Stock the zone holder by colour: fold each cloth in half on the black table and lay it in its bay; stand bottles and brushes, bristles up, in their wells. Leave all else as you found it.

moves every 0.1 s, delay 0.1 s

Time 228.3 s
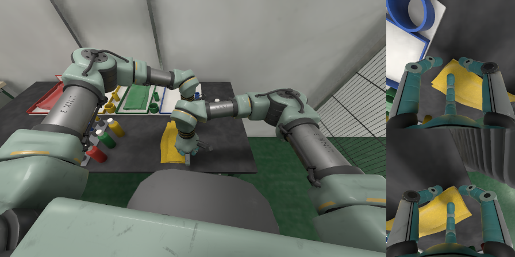C552 R496629312500599490415495448040t500472647i524514646m476514647e565563317 L495629367500599510588505452039t500528647i524486647m476486647e436544332 E508552

Rm498501500 L500492499
Lt500501500
hold
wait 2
R501501497501501501500 L501502499
R502504494501501502500t500501500 L502504499499500501500m501500500
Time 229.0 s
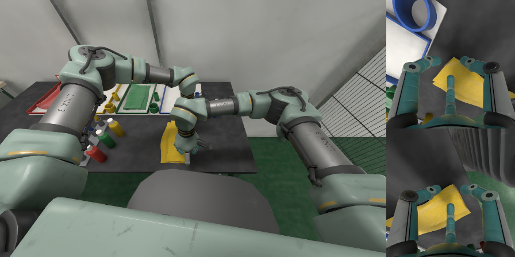C552 R496628312500599489415495448044t500470647i526515646m474515647e565562317 L495628367500599510588505452044t500530647i526485647m473485647e436543332 E508552

R502507492502501502500 L503508498499501502500
R502509491502501503500 L503509498498501503500
R502510492 L502510498498501503500
R501510493502500503500 L501510498498500503500
R501510495 L501510498
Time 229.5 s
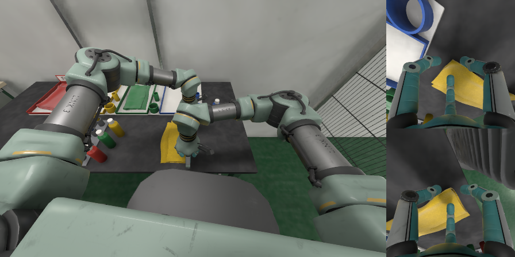C552 R496631310497600492414493449044t500471647i526515646m474515647e568566316 L496631367497600508587507451044t500530647i526485647m474485647e440546332 E508552

R501510496 L501510498
R501510498 L500510499
R501510499 L500509499
R500509499 L500508499
R500507499t500502500i498499500m502499500 L500506499t500499500i499500500m500501500
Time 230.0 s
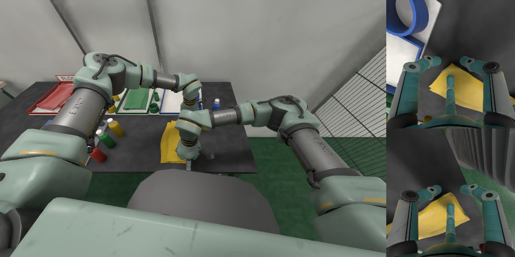C552 R496636309496600493414492449043t500471647i526515646m474515646e568569315 L496636367496600507587507452044t500530647i526485647m474485647e441549333 E508552

R500504500t500505498i495497498m505497498 L499504499t500495498i494504498m506504498
R499503500t500503500i498499500m502499501 L499503498t500496500i497502500m502502500
R499503500t500503499i496498499m504498499 L498502498t500496499i495503498m504503499
R499502500t500508497i490494496m511493496 L498502498t500491497i489506495m512507496
R499502500t500502501i497498501m502499502 L498501498t500497500i498501500m502502501
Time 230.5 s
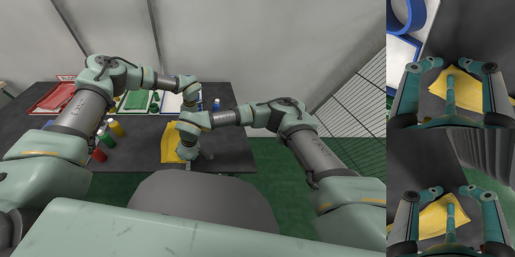C552 R496637310495600493414492449036t500475646i523513646m477513645e568570316 L495637367495600507587508452036t500526646i522488646m477486645e441549333 E508552

R499502500t500500501i500500501m500499501 L498501498t500501501m500500501
R499501500t500506498i493496497m508495497 L499500497t500495499i494503499m507504498
R499502500t500517492i481489489m518489490 L498501497t500485493i482510490m517510491
R498501500t500520491i477487486m522486488 L497501497t500480490i476514485m522513487
R498500500i484491490m518489490 L498500498t500486493i482510489m519512489
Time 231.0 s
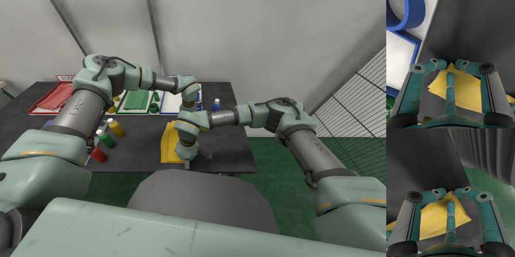C552 R495637310495600493414492449008t500487642i509506640m490507640e567570316 L494637366495600507587508452008t500513642i508495640m489493641e439549333 E508552

R497499500t500512495i487492492m512493494 L498499497i487508492m514509492
R497499500i487492492 L498499497
R497499501t500513494i486492492m510492494 L497499497t500488495m514509491
R497499501t500514493i486491491m510492493 L497500497i486508491m514509491
R497499501i485491491m511491493 L496500497
